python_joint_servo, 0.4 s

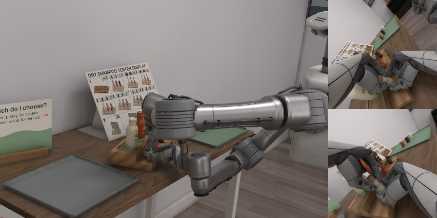R joints 39 -8 -69 74 -45 -108 172, 611 117 881, 95 16 -28, 17 -99 0, 9, tips 16 34 133, 16 70 135, 7 49 67, -11 46 60. L joints 71 64 -80 121 68 -34 -4, 614 117 913, 29 -3 -96, -17 98 -8, 11, tips 16 -37 134, 25 -64 135, 5 -65 135, -11 -45 62. Torso joints 678. Base. Camera -23 1462 1497, 39 -88 -28, -90 -42 7
right.servo_j([0.682, -0.145, -1.203, 1.294, -0.777, -1.888, 3.006])
right.gripper.move(0.009)
right.move_thumb(0.016, 0.034, 0.133)
right.move_index(0.016, 0.070, 0.135)
right.move_middle(0.007, 0.049, 0.067)
right.move_ring(-0.011, 0.046, 0.060)
left.servo_j([1.238, 1.124, -1.403, 2.119, 1.185, -0.587, -0.070])
left.gripper.move(0.011)
left.move_thumb(0.016, -0.037, 0.134)
left.move_index(0.025, -0.064, 0.135)
left.move_middle(0.005, -0.065, 0.135)
left.move_ring(-0.011, -0.045, 0.062)
torso.move(0.678)
base.move(0.000, 0.000, 0.000)

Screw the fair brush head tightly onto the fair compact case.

right.servo_j([0.680, -0.145, -1.204, 1.290, -0.777, -1.886, 3.009])
right.gripper.move(0.000)
right.move_thumb(0.021, 0.073, 0.115)
right.move_index(0.024, 0.030, 0.115)
right.move_middle(0.007, 0.048, 0.068)
left.servo_j([1.241, 1.028, -1.214, 1.812, 2.072, -0.908, -1.259])
left.gripper.move(0.000)
left.move_thumb(0.017, -0.064, 0.123)
left.move_index(0.023, -0.051, 0.130)
left.move_middle(0.006, -0.051, 0.128)
left.move_ring(-0.011, -0.046, 0.060)
torso.move(0.680)
